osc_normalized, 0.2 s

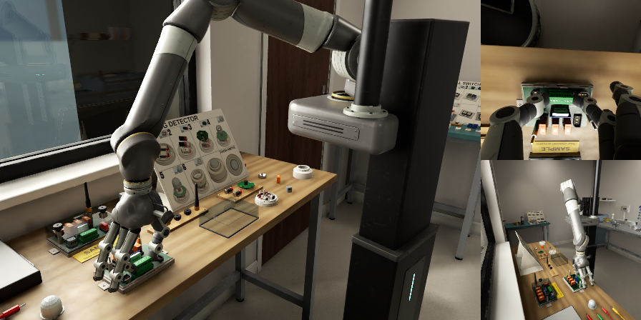R 245 547 47, 0 4 -100, -20 98 4, 37, tips 0 -31 175, 30 98 175, 0 29 177, -30 95 177. Base. Camera -462 858 550, 71 -62 -32, -66 -75 1

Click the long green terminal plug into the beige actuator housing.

[-0.001, 0.001, -0.037, 0.000, 0.000, 0.000, 0.71, 0.000, 0.000, 0.000, 0.000, 0.000, 0.000, 0.000, 0.000, 0.000, 0.000, 0.000, 0.000, 0.000, 0.000, 0.000]
